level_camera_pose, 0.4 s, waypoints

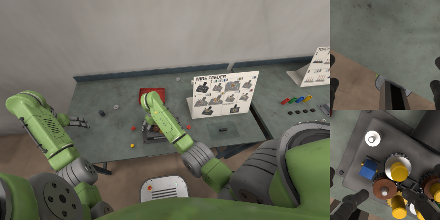R -62 729 344, 0 100 0, 79 0 61, 126, tips 18 -74 146, 18 72 147, -18 31 147, -18 -31 147. L -472 620 254, 0 100 0, 80 0 61, 126, tips 18 74 147, 18 -74 147, -18 -74 147, -18 74 147. Base. Head -8 58. Camera 825, 0 85 53, 100 0 0
R484682336500600500579500561126t500500500i500500500m500500500r500500500 L382655313500600500580500561126t500500500i500500500m500500500r500500500 B500500500 E500500

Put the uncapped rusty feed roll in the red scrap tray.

R485684336500600500579500561126t500499500 E499499
